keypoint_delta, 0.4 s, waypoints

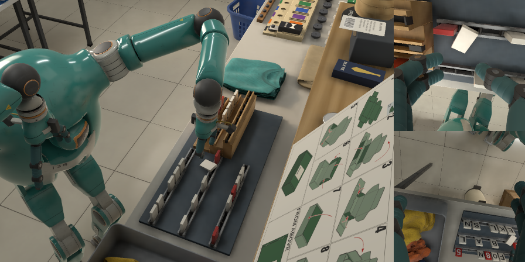R -348 713 630, 0 100 1, 14 -1 99, 126, tips 0 -75 146, 12 74 147, -12 74 147. L 25 857 804, -1 99 14, -35 12 -93, 39, tips 0 29 145, 12 -28 146, -12 -27 146. Camera 963, 0 70 71, 100 0 0

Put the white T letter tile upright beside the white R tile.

R500500500 L502576510495499491496501500t500500500i500500500m500500500
